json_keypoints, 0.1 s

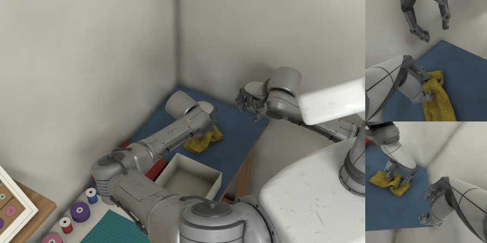R 627 -184 97, 0 0 -100, 98 18 0, 44, tips 14 21 134, 24 80 135, 6 81 135, -11 81 131. L 677 -56 22, 2 -3 -100, -51 86 -4, 22, tips 14 -21 135, 25 -58 136, 7 -59 136, -11 -60 131. Base. Camera -204 411 1132, 63 -27 -73, -41 -91 -1
{"right": {"points": [626.8, -183.8, 216.9, 595.6, -189.3, 96.8, 658.3, -178.1, 96.9], "thumb": [13.7, 20.7, 133.9], "index": [24.5, 80.4, 135.1], "middle": [6.3, 80.6, 135.3], "ring": [-11.4, 81.0, 131.0]}, "left": {"points": [673.8, -52.2, 142.1, 665.9, -38.2, 21.4, 687.2, -73.8, 23.0], "thumb": [13.7, -21.1, 134.8], "index": [25.0, -58.4, 136.0], "middle": [6.7, -59.2, 135.9], "ring": [-11.0, -59.6, 131.3]}, "base": [0.0, 0.0, 0.000]}

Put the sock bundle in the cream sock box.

{"right": {"points": [627.9, -184.3, 216.0, 596.6, -189.9, 96.0, 659.2, -178.7, 96.0], "thumb": [13.9, 20.4, 133.9], "index": [24.5, 80.3, 135.1], "middle": [6.9, 81.2, 135.5]}, "left": {"points": [669.0, -45.2, 166.2, 673.9, -53.8, 46.1, 685.1, -72.4, 49.9], "thumb": [13.9, -25.2, 134.4], "index": [25.0, -51.4, 134.9], "middle": [6.7, -53.2, 134.9], "ring": [-11.0, -54.5, 131.3]}, "base": [0.1, -0.1, 0.000]}
